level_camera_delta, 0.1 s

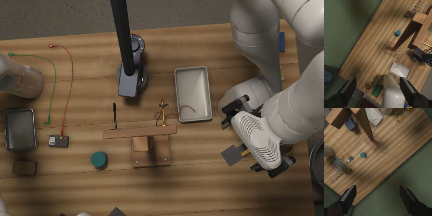R -126 627 -184, 1 100 0, 76 -1 -64, 85. L 143 651 -14, -22 94 -27, -56 10 82, 85. Camera 1112, -1 100 8, 100 1 0

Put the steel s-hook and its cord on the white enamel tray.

R500500500500500500500 L475514535491489511494
